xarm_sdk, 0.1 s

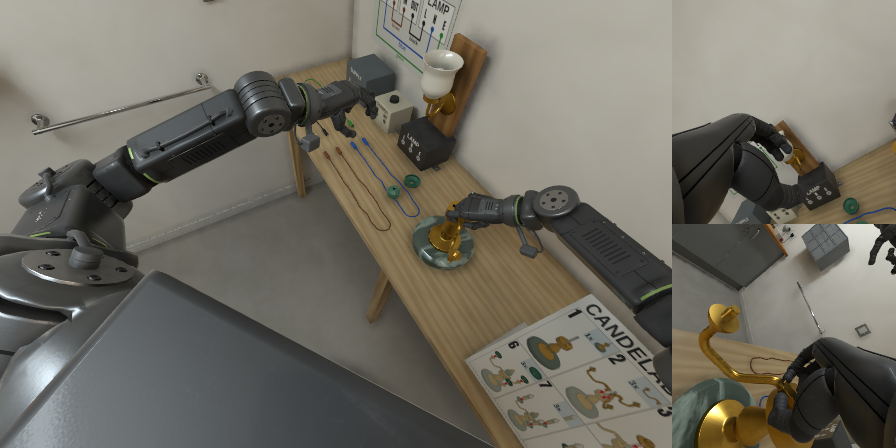R 578 -71 961, 21 20 -96, -10 98 18, 6, tips 14 27 90, 14 54 93, 6 37 54, -10 30 84, -16 34 43. L 549 187 1182, 43 -32 -84, -76 38 -53, 36, tips 13 -15 104, 20 -64 105, 5 -63 105, -8 -34 55, -18 -33 50. Base. Head 26 57. Camera 114 31 1540, 49 23 -84, 43 -90 0
right.set_servo_cartesian([578.5, -71.2, 961.4, 169.2, 13.2, -176.8])
right.set_gripper_position(59)
right.move_thumb(13.8, 27.1, 89.7)
right.move_index(14.4, 54.1, 92.5)
right.move_middle(5.6, 36.7, 53.8)
right.move_ring(-9.8, 29.6, 84.3)
right.move_little(-15.8, 34.2, 42.9)
left.set_servo_cartesian([549.0, 186.9, 1181.7, -147.9, -4.1, -119.5])
left.set_gripper_position(379)
left.move_thumb(12.9, -15.1, 104.3)
left.move_index(19.7, -63.8, 105.3)
left.move_middle(5.2, -63.5, 105.0)
left.move_ring(-8.2, -34.0, 55.5)
left.move_little(-17.7, -33.1, 49.7)
base.move(0.0, 0.0, 0.0)
head.move(25.7, 57.2)

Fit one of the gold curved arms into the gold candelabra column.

right.set_servo_cartesian([579.9, -71.8, 959.4, 169.2, 12.5, -176.9])
right.set_gripper_position(152)
right.move_thumb(13.9, 20.1, 91.2)
right.move_index(13.9, 58.5, 92.1)
right.move_middle(5.6, 35.7, 57.5)
right.move_ring(-8.8, 32.3, 58.1)
right.move_little(-17.4, 33.1, 49.0)
left.set_servo_cartesian([549.9, 186.9, 1181.3, -147.9, -4.2, -119.5])
left.set_gripper_position(381)
left.move_thumb(12.4, -14.4, 104.5)
left.move_index(19.8, -64.6, 105.4)
left.move_middle(5.2, -63.1, 105.0)
left.move_ring(-8.2, -34.0, 55.6)
left.move_little(-18.3, -33.0, 49.0)
base.move(0.1, 0.0, 0.0)
